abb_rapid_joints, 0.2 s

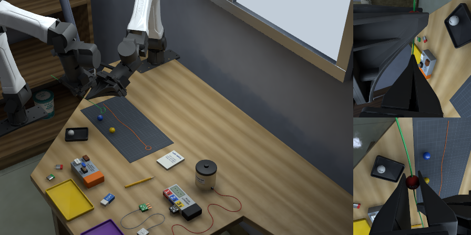R joints 33 -12 113 72 80 29, 207 -144 136, 1 22 -98, -7 97 22, 18. L joints 51 10 120 -12 61 64, 262 -133 141, 12 -90 -41, 15 43 -89, 0. Camera 1574 -878 1244, -59 51 -62, 64 77 2
T_ROB_R: MoveAbsJ [32.7,-12.3,112.8,72.1,79.6,29.2], vmax, fine, tool0;
T_ROB_R: g_MoveTo 18.3;
T_ROB_L: MoveAbsJ [50.9,9.9,119.8,-11.5,61.4,63.7], vmax, fine, tool0;
T_ROB_L: g_MoveTo 0.0;

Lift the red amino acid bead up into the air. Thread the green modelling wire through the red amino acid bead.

T_ROB_R: MoveAbsJ [32.7,-12.3,112.8,72.1,79.8,29.2], vmax, fine, tool0;
T_ROB_R: g_MoveTo 8.3;
T_ROB_L: MoveAbsJ [51.0,9.9,119.8,-11.5,61.1,63.7], vmax, fine, tool0;
